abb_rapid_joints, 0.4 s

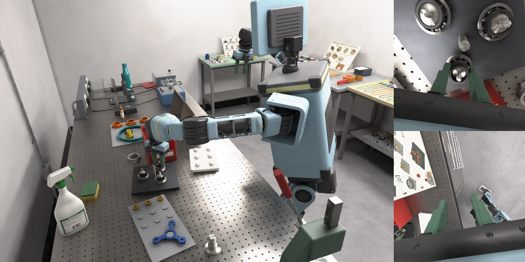R joints 131 54 -78 118 -69 108 112, 367 -250 366, 19 -1 -98, -69 -72 -12, 41. L joints 107 46 -110 75 -83 74 -64, 555 362 58, 1 0 -100, 100 -2 1, 33. Torso joints 495. Base. Camera -186 1297 833, 43 -78 -46, -89 -46 -5
T_ROB_R: MoveAbsJ [130.6,54.2,-78.1,117.6,-68.9,108.2,111.9], vmax, fine, tool0;
T_ROB_R: g_MoveTo 41.3;
T_ROB_L: MoveAbsJ [107.2,45.9,-110.1,74.6,-82.6,73.9,-63.8], vmax, fine, tool0;
T_ROB_L: g_MoveTo 32.5;
Set_torso [495.0];
Set_base [0.0,0.0,0.0];

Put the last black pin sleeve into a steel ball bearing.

T_ROB_L: MoveAbsJ [106.3,45.7,-110.2,74.3,-82.9,73.0,-63.9], vmax, fine, tool0;
T_ROB_L: g_MoveTo 23.5;
